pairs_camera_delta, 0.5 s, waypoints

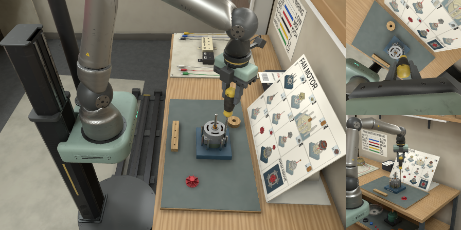R 170 -54 830, 4 71 70, 68 50 -54, 31. Base. Camera 802, -2 -72 -69

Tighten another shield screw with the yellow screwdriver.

position x=-4 y=+0 z=+0 rotation rx=-1.0 ry=-44.9 rz=-43.2 grip=-9 | base forward=+0 left=+0 turn_left=+0.0
